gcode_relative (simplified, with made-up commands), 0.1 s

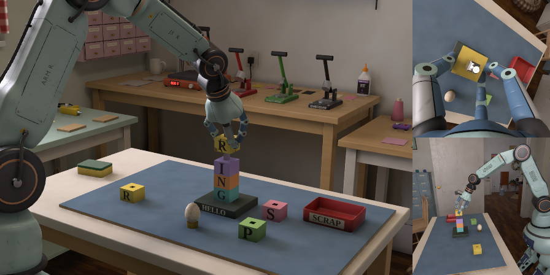R 556 -162 199, 50 -3 -87, -6 -100 0, 35, tips 0 -54 148, 10 6 148, -10 6 148. Base. Camera -663 -801 586, 83 49 -27, 51 -86 1

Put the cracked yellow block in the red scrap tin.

G91 G1 X-0.4 Y0.0 Z17.8 A0.0 B0.0 C0.0 S20.0
